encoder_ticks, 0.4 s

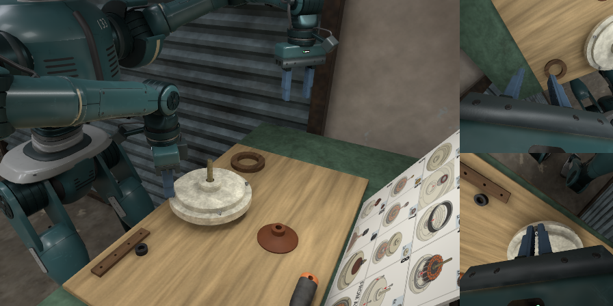R joints 97 20 -107 114 -89 73 -133, 349 -27 898, 0 1 -100, -72 70 1, 8. L joints 121 47 -119 88 -69 86 -5, 502 289 1046, 0 0 -100, -64 -77 0, 45. Torso joints 383. Base. Camera 759 -464 1318, -44 75 -49, 86 51 0
3157,2276,826,3349,1030,2880,537,8,3429,2588,697,3053,1259,3029,1994,45,383,0,0,2048

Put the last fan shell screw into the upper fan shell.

3152,2276,822,3349,1024,2877,538,0,3429,2588,697,3053,1259,3029,1994,45,383,0,0,2048
